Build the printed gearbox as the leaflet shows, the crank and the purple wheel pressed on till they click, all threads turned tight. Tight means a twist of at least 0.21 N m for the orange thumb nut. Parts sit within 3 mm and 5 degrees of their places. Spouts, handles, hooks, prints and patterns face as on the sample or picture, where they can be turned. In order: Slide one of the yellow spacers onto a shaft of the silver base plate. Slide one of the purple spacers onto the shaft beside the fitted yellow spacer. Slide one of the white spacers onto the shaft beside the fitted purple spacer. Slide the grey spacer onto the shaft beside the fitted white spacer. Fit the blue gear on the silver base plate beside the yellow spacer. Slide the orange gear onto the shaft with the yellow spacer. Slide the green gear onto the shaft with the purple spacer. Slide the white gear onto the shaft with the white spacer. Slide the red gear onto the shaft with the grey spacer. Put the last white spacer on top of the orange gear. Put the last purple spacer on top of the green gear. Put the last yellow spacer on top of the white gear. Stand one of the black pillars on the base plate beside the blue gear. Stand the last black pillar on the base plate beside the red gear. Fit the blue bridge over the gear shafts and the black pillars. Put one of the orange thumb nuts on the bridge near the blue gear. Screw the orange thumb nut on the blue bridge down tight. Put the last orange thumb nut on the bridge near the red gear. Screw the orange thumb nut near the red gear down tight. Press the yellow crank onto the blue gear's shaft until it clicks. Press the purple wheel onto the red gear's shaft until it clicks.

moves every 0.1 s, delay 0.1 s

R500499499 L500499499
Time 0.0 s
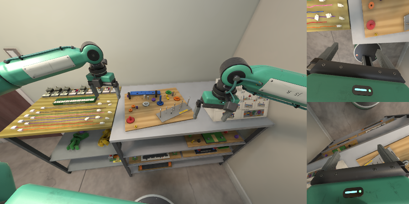C540 R561589325501600500401501512110e643547283 L440585357500600499599500488110e363541304 E507541

B501500503
B502501512
B505501524
B507502536
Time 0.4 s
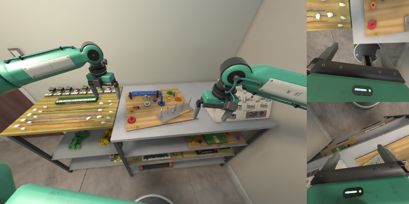C540 R560589325500600500401500512110e643547282 L440585357500600499599500488110e364542306 E507541

B510503547
B511503556
B513504565
B514504571
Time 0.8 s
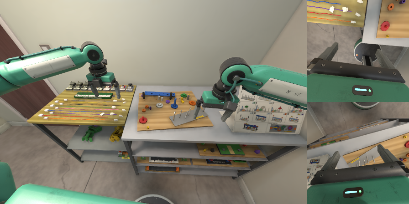C541 R560589325501600500401501512110e644547279 L440585357500600499599500488110e366542307 E507541

B515505576
B515505578
B516505579
B516505578
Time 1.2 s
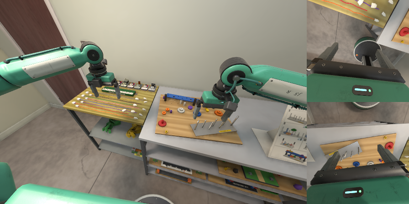C541 R561589325501600500401501512110e643547283 L440585357500600499599499488110e363542304 E507541

B515505575
B513504570
B512503563
B511503554
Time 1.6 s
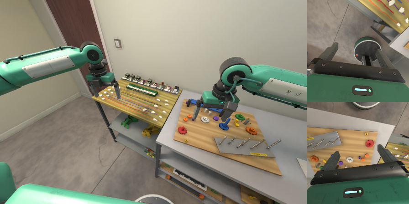C541 R561589324501600499401501512110e644547279 L440585357501600499599499488110e366541306 E507541

B509503543
R501500499 B506502532
B504501521
hold
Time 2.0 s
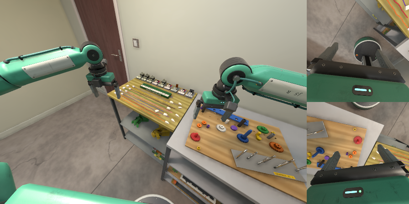C541 R561589324501600499401501512110e643546281 L440585357501600499599499488110e364541305 E507541

hold
hold
B500500501 E492501
E470502
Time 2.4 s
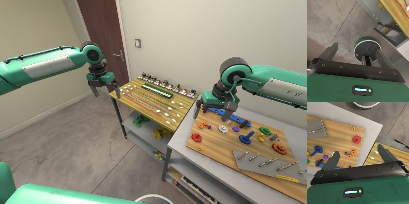C541 R560589325501600500401501512110e642547284 L439585357500600499599500489110e363541304 E507541

E437504
E403506
E377508
E365509
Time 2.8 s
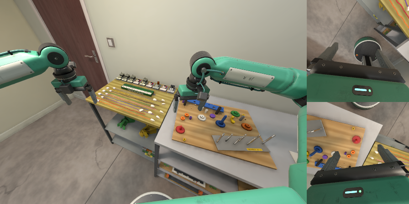C541 R532589338501600500401501485110e623546320 L408584337501600499599499516110e348541265 E491542

E368509
E387507
E419505
hold
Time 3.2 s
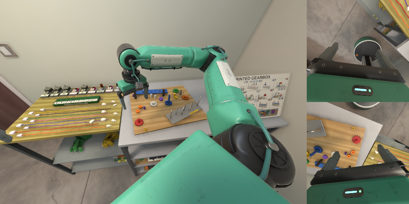C543 R472588340501600500423501436110e559546371 L365584275501600500577499564110e351540183 E461544

hold
hold
hold
hold
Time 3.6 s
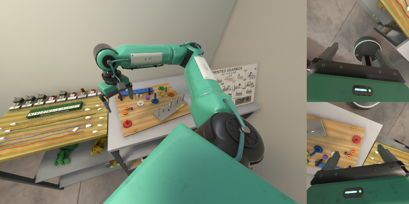C544 R460588336501600500430501428110e543545376 L361584260501600500569499572110e357540167 E454544

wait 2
R502502499500507500460
R504507499500516501460
R507519498500526501460
R509531498500534500460
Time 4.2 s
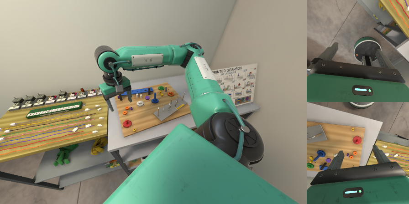C544 R461590336500600500420500440074e544546376 L361584260501600500569499572110e357540167 E454544

R509537498499538500460
R509538498499540500500e510513501
R510538498500540500500
R510538498500540500500
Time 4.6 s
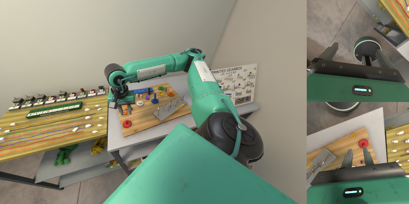C544 R465606335500600500400500492030e548552377 L361584260501600500569499572110e357540167 E454544

R509538497500540500500
R509538497500540500500
R509535498500538500500
R508531498500533500500e506513500
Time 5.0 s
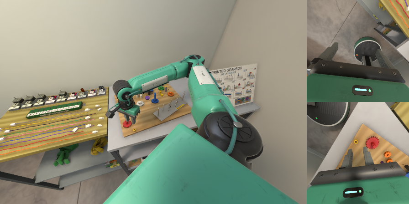C544 R469623335500600500412500548030e551559377 L361584260501600500569499572110e357540167 E454544

R505524499500522500500
R503516499500511500500
R501508499500504500500
R501502499
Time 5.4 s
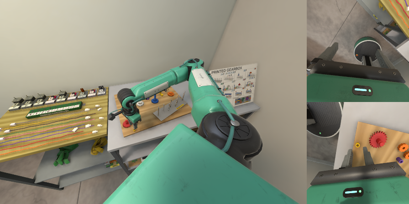C544 R470632334500600500429501571030e552564376 L361583260501600500569499572110e357540167 E454544

hold
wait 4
R501498500
hold
R501499499
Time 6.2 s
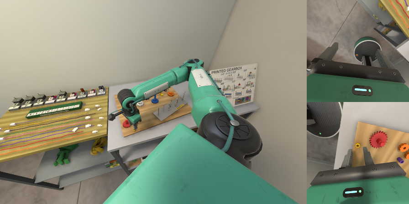C544 R470632334501600500429500571030e552564376 L361583260501600500569499572110e357540167 E454544

hold
hold
R501506499
R501514499500501501500
R501519499
